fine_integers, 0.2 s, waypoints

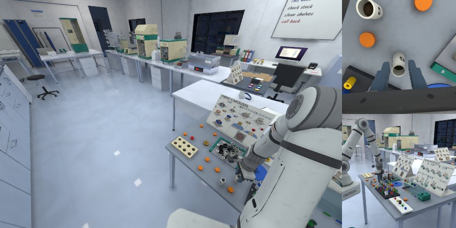R 417 -117 53, 0 0 -100, 99 12 0, 33. Base. Camera 8 174 746, 77 22 -60, 28 -96 0
41662,-11731,5340,-20783,-23521,51,3262,0,0,0

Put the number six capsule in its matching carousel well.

41617,-11715,5176,-20784,-23512,106,3262,-2,0,3
